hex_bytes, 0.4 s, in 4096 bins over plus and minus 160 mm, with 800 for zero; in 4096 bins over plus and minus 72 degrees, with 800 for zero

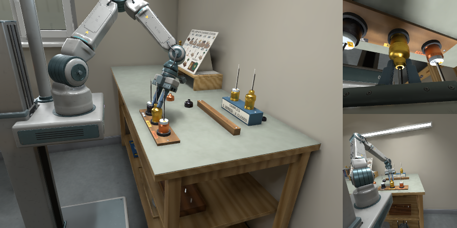R -53 332 894, -36 87 -34, 69 0 -72, 24. Base. Camera 432, 1 39 92, 100 -2 0

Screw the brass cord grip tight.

80B7FD813AA07FFC95E00800800800
